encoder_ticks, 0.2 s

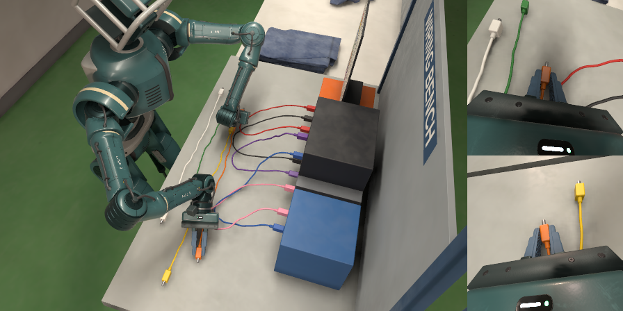R joints 80 54 -117 116 39 -106 -32, 395 -391 17, 20 -76 -62, -97 -25 -1, 17. L joints 95 15 -135 112 82 -101 6, 339 240 17, 4 80 -60, 100 -5 0, 17. Torso joints 420. Base. Camera 643 -926 1166, -17 62 -76, 95 30 3
2961,2665,717,3367,2490,844,1684,17,3125,2217,515,3323,2984,902,2119,17,420,0,0,2048

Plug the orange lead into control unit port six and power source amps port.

2970,2673,720,3382,2492,840,1676,0,3134,2218,522,3333,2992,895,2122,1,421,0,0,2048
